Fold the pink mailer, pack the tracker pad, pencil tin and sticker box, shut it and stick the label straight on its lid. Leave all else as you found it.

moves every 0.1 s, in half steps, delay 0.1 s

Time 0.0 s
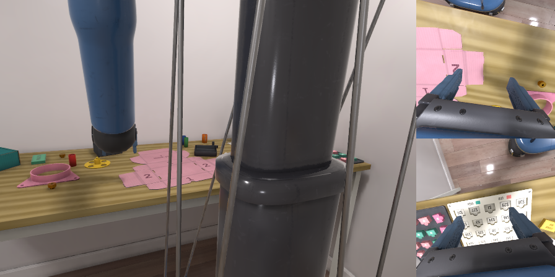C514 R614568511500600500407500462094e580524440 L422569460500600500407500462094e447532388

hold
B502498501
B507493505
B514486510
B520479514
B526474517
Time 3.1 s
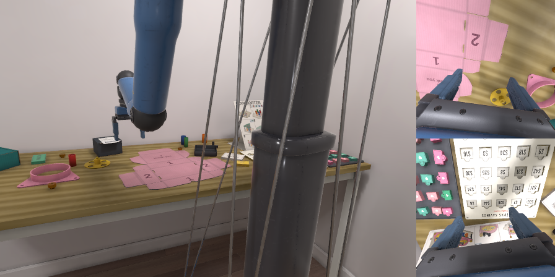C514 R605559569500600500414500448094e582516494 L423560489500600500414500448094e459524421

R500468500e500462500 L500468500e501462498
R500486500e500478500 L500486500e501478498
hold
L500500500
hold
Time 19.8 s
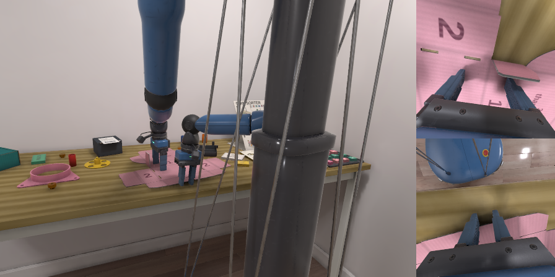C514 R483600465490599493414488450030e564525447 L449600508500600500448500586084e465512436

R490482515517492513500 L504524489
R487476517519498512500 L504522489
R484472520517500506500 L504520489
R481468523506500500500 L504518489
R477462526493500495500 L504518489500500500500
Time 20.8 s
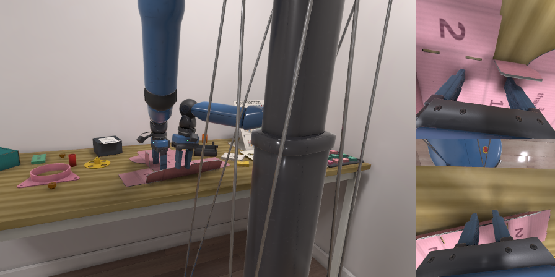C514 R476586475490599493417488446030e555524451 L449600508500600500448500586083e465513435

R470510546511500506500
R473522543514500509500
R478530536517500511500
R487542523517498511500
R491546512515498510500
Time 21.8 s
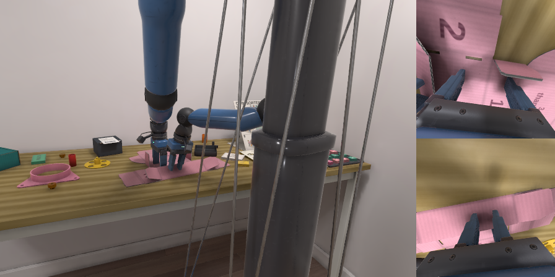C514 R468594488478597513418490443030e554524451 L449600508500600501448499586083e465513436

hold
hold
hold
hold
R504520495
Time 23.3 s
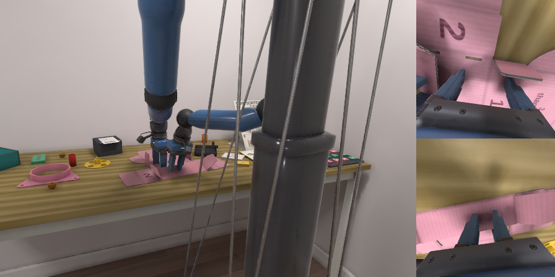C514 R468595488479597513418490443030e554524452 L449600508500600500448500586083e465513435

hold
hold
hold
R508492495487498495500
R512472492480496490500
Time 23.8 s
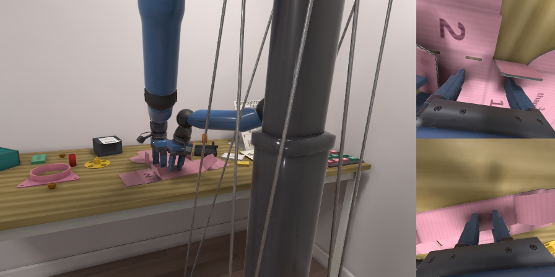C514 R468595488479597512419489443030e554524452 L449600508500600500448500586084e465513435

R519464477476498484500
R529466462474500484534 L502514490500500500460
R548482458483500489500 L504498489500500500460
R564498462493494495500 L506476485500498500460
R573506466501464498500 L512446481502498501465
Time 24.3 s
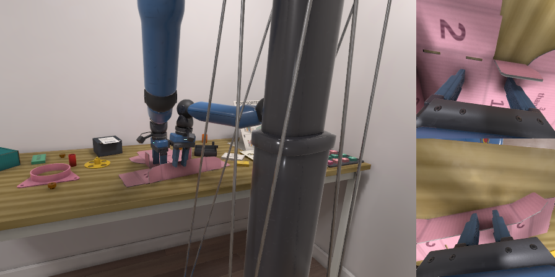C514 R477588480489599494418488443038e559525450 L449599507500600500448500586070e466515432

R576506473505432498500 L521430472
R579506489507416498500 L530434456501500503500
R577506506507410498500 L536446443
R573504521508408497500 L541464432500498500500
R571504533508408497500 L539482425500498500500
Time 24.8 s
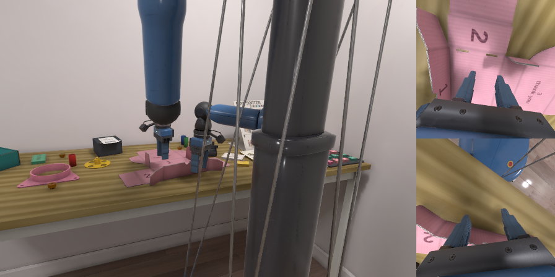C514 R498589477495600494474493404064e573525443 L457583495499600502448498585042e471522414

R568504536508410497500 L539496421
R564504535510416497500 L538510422502500501500
R551502528507432498500 L528542444
R537502520505448498500 L513566471500498500460
R518502513503472499500 L503556493500498500460
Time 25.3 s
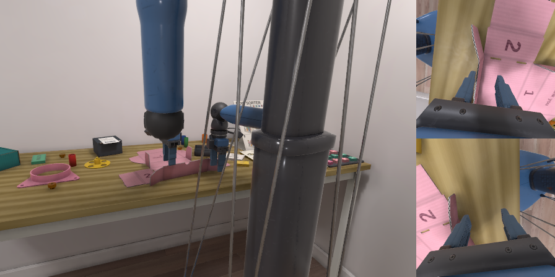C514 R515590485499600499546499411064e579524437 L465587477498600503447497585042e475525396

L498532506500500500460
L497512507
R500500500 L497504501500500500463
hold
R501500496 L501500496
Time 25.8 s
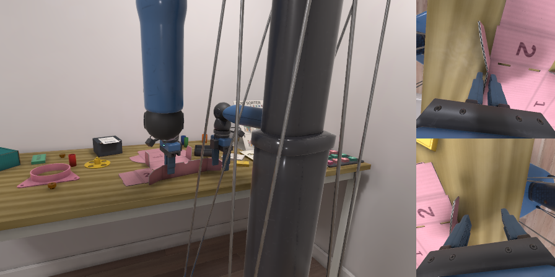C514 R516590487500600500553500415064e579524437 L465594478498600503447497585007e475525397

R505500487 L506500485
R507500477 L507500477
R504500482500498500500 L504500482
R503500493
hold
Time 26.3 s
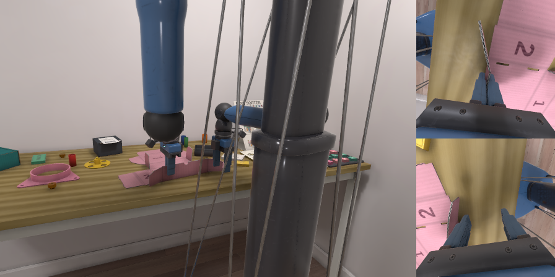C514 R517590483500600500554500416064e582524436 L466594474498600503447497585007e475525393

hold
hold
L500500500
R501500498
R501498496
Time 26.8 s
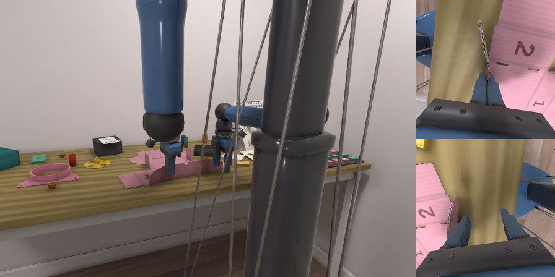C514 R518590483500600500554500416064e582524436 L466594474498600503447497585007e475525393

R501498496
hold
hold
R506500519 L500504500
R510500542 L500508500
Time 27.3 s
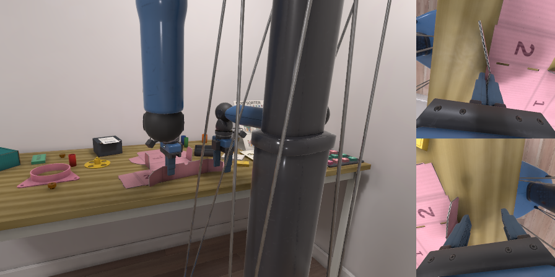C514 R518590483500600500554500416064e581524436 L466594474498600503447497585007e475525393

R502500556 L500510500
R491500558
R478500552
R469500542
R459500529
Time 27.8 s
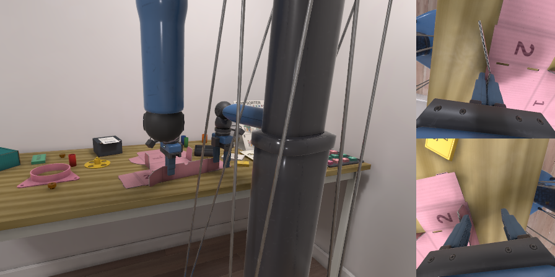C514 R516590497500600499554500416064e572525442 L466594474498600503446496584007e475525394

R451500518502500501467
R449500504
R451498494
R451498483504500501500
R455500479505500504500
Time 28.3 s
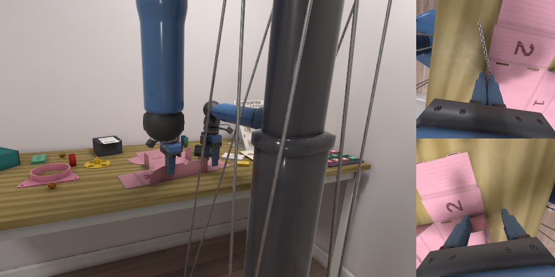C514 R503590499500600501553501415052e565525448 L466594474498600503446496584007e475525394

R470500482503500503500
R484500492501500503489
R493500497
L501510498
R500492500
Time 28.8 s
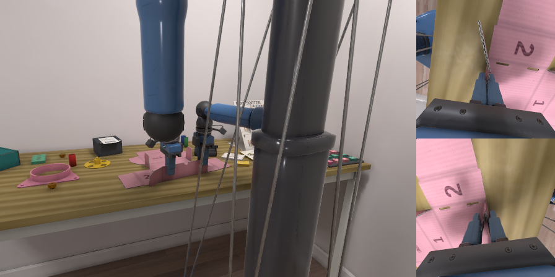C514 R497590495498600503553504416020e564525449 L466594474498600503446496584007e475525394

R499484502
R499472502
R500464500
R500466500
R495474496498500499522
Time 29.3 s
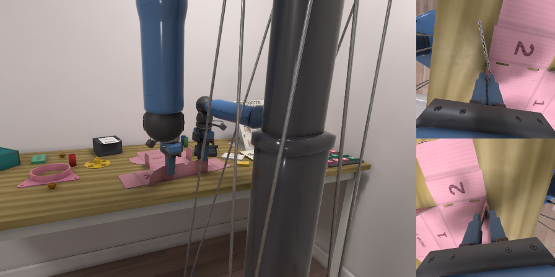C514 R497583495497600503553504416020e564525448 L466594474498600503447496584007e475525394

R474492473
R453512450 L501510498500500500540
R456544458 L501506498500500500540
R474568479500500500477 L501500498498502499540
R486556497 L501500498498502499540
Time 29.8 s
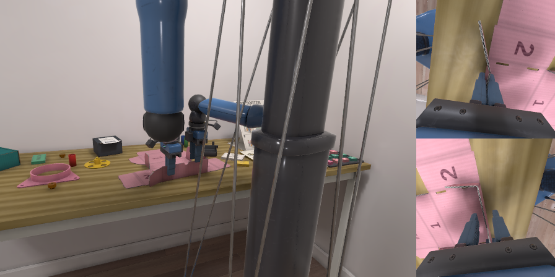C514 R489587487498600503553503416042e561525450 L466594474498600504447496584007e475525393

R494530504 L500496500500500500540
R499512504 L500478500500500500539
L500460494
L498448476498500499500
L498446454496500499500
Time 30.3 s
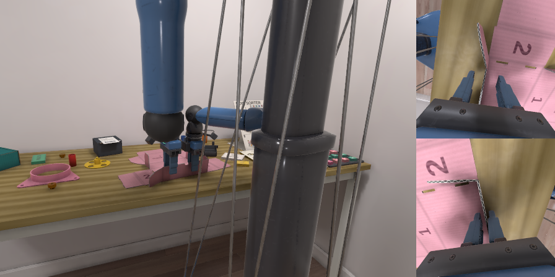C514 R488594488498600503553503416007e560525450 L466588473498600503447497585047e475525391

R500506500 L501468430
R500510500 L505498414499500497500
R501512498 L505534419497500497500
L499554435
L479540466
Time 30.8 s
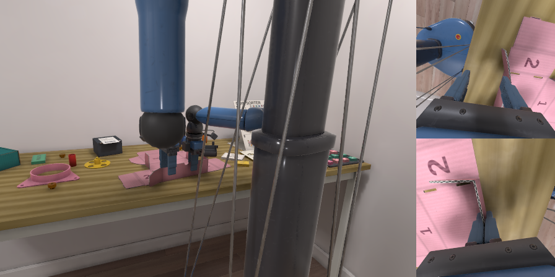C514 R488594488497600503553504416007e560525450 L467586453500600501447499585064e478524373

R500512500 L459516495
L450502520
L451500535
L460500543
L474498546
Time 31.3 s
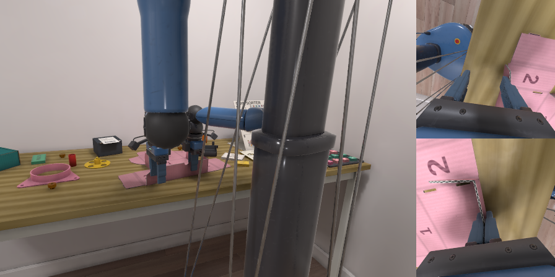C514 R488594488498600503553504415007e559525450 L456590456500600501447500585064e478525381

L490498550
L504500553500498500466
L518500549
L527500542
L535500537503500503500
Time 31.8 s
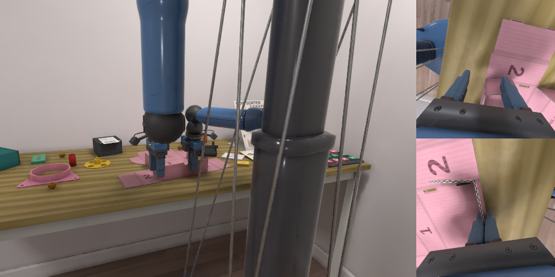C514 R487594488498600503553504415007e559525450 L456590469500600500446500584056e475525392

L539500532505502504500
L528500521506502502500
L513500511503500499490
L505500504
L501498503
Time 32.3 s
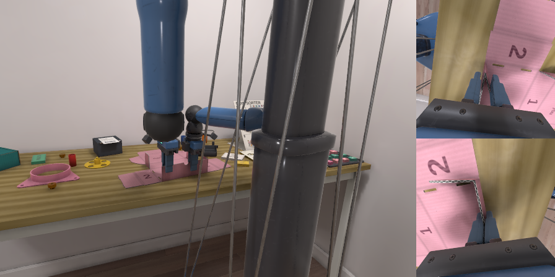C514 R487594488498600503553504415007e559525450 L464590474498600503447497585020e475525394

L500492500500500500500
L500484500
L498474499
L497464501
L499466502
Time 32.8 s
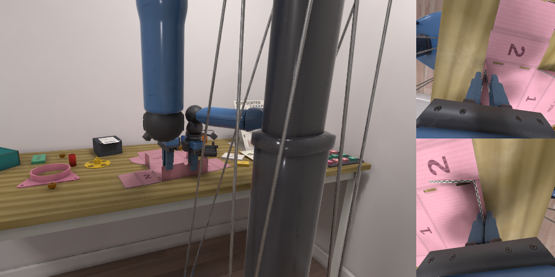C514 R487594488498600503553504415007e559525450 L464585474498600503447496585020e475525394

L496472505500496500480
L470482527503472499500
L444492552505444498500
L435498565506422496500
L433498569508408497500
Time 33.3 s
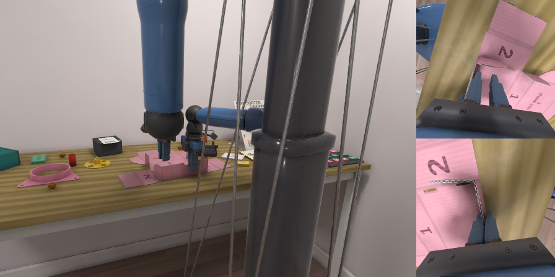C514 R487594488497600503553504415007e559525450 L456580482498600505424495565006e472524403

L439498571510404497500
L445498573510404495500
L448500576510402495500
L447500578508404497500
L448502576507424498500
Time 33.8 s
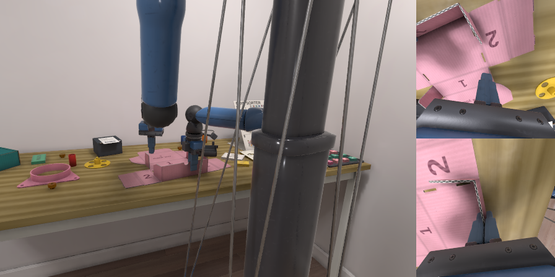C514 R487594488498600503553504415007e559525450 L440580502495599511402498479000e465519422

L451508573507446498500
L460532560504470500500
L473554543
L485558522500500500500
L495546507
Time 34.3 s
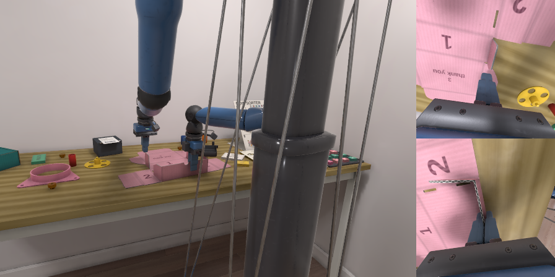C514 R487594488498600503553504415007e559525450 L430588518492599512416500446000e459510439

L500526500
hold
hold
hold
L499502502
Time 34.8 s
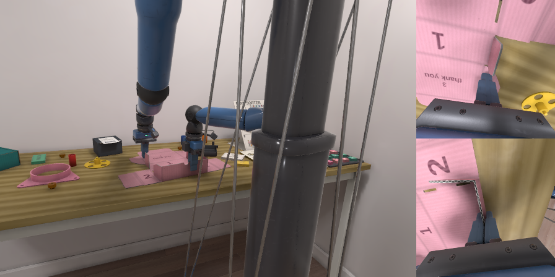C514 R487594488498600503553504415007e559525450 L429592518492599512415500447000e458509440

L503502499
L507502494
L508500490500502500500
L508496490
L506490489502500501500
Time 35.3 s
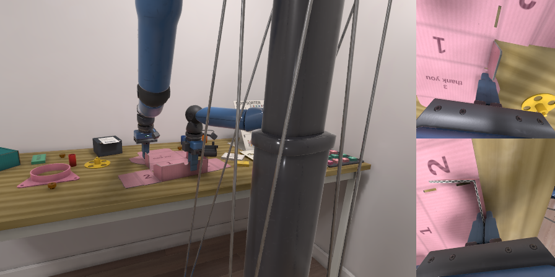C514 R487594488498600503553504415007e559525450 L431592517492599512415500448000e460511437

L507486488504500501500
L510482485505500504500
L515478478509500505500
L520476469512500507500
L525478462514500508500
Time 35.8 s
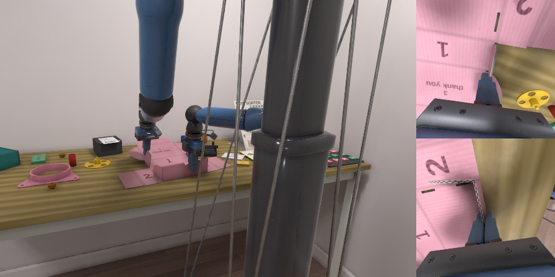C514 R488594488498600502554503416007e559525450 L433586512487597521415500448000e465518424

L528484459514500508500
L530490456514500508500
L530496456512500507500
L526502459512500507500
R502508501503504499533 L522508465509500505500
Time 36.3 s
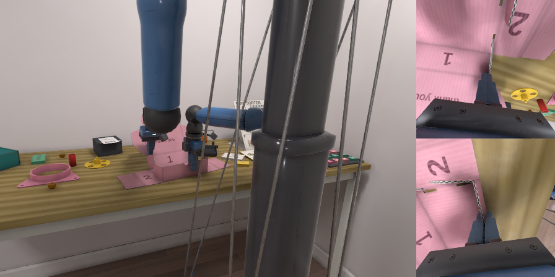C514 R488594487498600502555503416007e559525450 L441582501479591535415500448000e472524403

R502504501 L516514474
R501500503 L511514483500498500500
L507516488
R499490502500502500500 L503514493498500499500
R500478500
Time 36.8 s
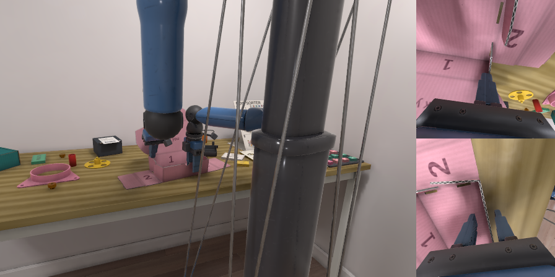C514 R488593488498600503553504416040e560525450 L443583497477590537415500447000e474525398

R501462503500502500500 L499512497
R503448508500504500500
R502448524500526506500
R502462546501564515500
R502478563502590522500
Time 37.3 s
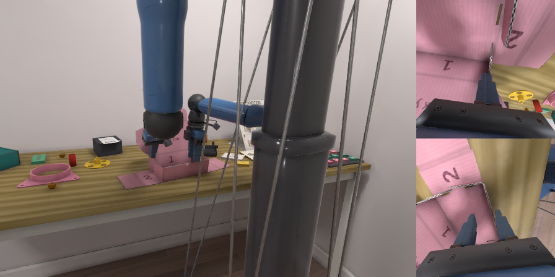C514 R489581493493600505531507405040e562525450 L443583497477590537415500447000e474525398

R501490571503598525500
R500498573503598525500
R501500575504598523500
R502508574504600523500
R501522566503598525500
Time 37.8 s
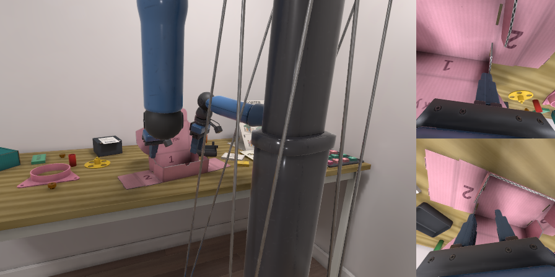C514 R490580513482596521440506420040e562525450 L443583497477590536415500447000e474525398

R497538552501576520500
R494552534501540509500
R493552519501514503460
R494544511
R495528507
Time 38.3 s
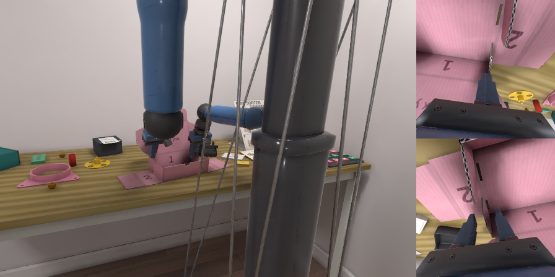C514 R489592522482594529415500448036e559525453 L443583497477590536415500447000e474525398

R497512501
hold
hold
hold
hold
L494498487
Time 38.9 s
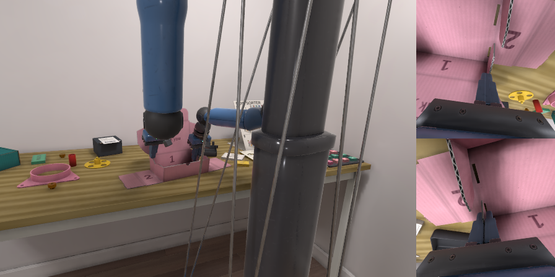C514 R488594522482594529415500447006e559525454 L443583497477590537415500448000e474525398

R501500503500500500500 L489484472496500499500
R500500500505500504500 L476480455489498494500
R501502498510500508500 L463484439481498488500
R501504496510500508500 L456492430475498486500
R501504496511500506500 L453500427471496487500
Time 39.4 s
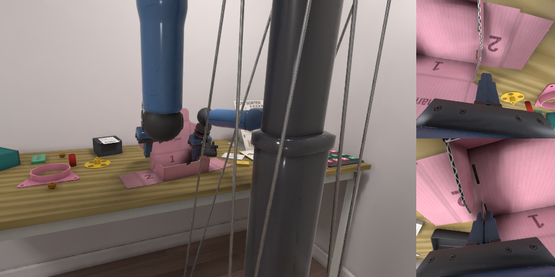C514 R489594522479592533415500447006e561525451 L437580485483595527415500447000e474525395

R501502498507500505500 L450508428469496486500
L449514432471498485500
R499500502499500502500 L449528438475498486500
R499502502499500504500 L449542449478498490500
R499500502498500506500 L460558464487498495500
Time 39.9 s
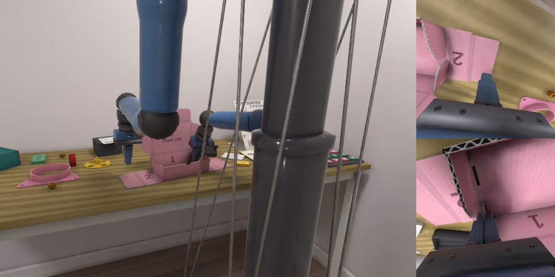C514 R489595521477591535415499447006e563525450 L423584467495600502416497445000e469525400

R502500501498500506500 L472566479
L486558491
R500500500499500502500 L498542499
R500500500 L509524505
L515508510
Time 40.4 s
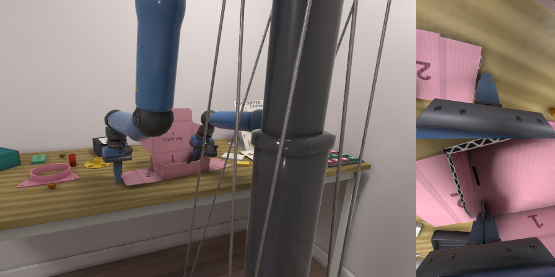C514 R489595522475591534415496447006e563525450 L418599463497600498417496445000e467524402

L514500509
L507498505
L505488504
L505476504
L507466505
